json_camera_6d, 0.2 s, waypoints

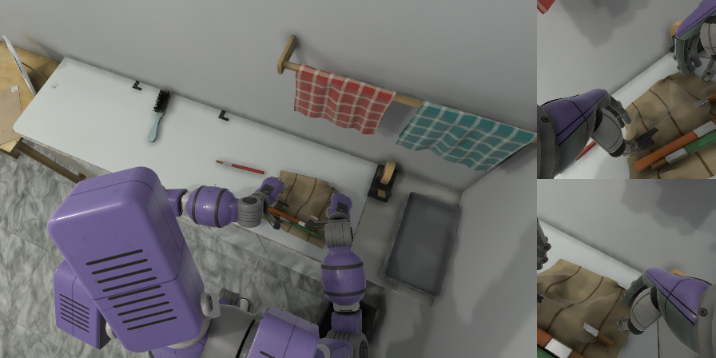R 207 98 1141, -5 23 97, 39 -89 23, 25, tips 15 27 124, 21 67 125, 4 67 125, -13 67 121. L 28 60 1159, 12 28 95, -42 88 -21, 32, tips 15 -23 124, 21 -70 125, 4 -70 125, -13 -71 121. Base. Camera 1965, -8 -36 -93
{"right": {"position": [0.207, 0.098, 1.141], "rotation": [-0.919, -0.392, 0.045, 0.391, -0.891, 0.231], "gripper": 0.025, "thumb": [0.015, 0.027, 0.124], "index": [0.021, 0.067, 0.125], "middle": [0.004, 0.067, 0.125], "ring": [-0.013, 0.067, 0.121]}, "left": {"position": [0.028, 0.060, 1.159], "rotation": [0.901, 0.372, -0.223, -0.417, 0.884, -0.210], "gripper": 0.032, "thumb": [0.015, -0.023, 0.124], "index": [0.021, -0.070, 0.125], "middle": [0.004, -0.070, 0.125], "ring": [-0.013, -0.071, 0.121]}, "base": [0.000, 0.000, 0.000]}

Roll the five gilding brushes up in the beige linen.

{"right": {"position": [0.205, 0.099, 1.142], "rotation": [-0.919, -0.392, 0.048, 0.392, -0.888, 0.240], "gripper": 0.020, "thumb": [0.015, 0.031, 0.123], "index": [0.021, 0.065, 0.125], "middle": [0.004, 0.066, 0.125], "ring": [-0.013, 0.065, 0.121]}, "left": {"position": [0.029, 0.061, 1.161], "rotation": [0.901, 0.372, -0.223, -0.417, 0.884, -0.210], "gripper": 0.024, "thumb": [0.015, -0.028, 0.124], "index": [0.021, -0.065, 0.125], "middle": [0.004, -0.066, 0.125], "ring": [-0.013, -0.066, 0.121]}, "base": [0.000, 0.000, 0.000]}
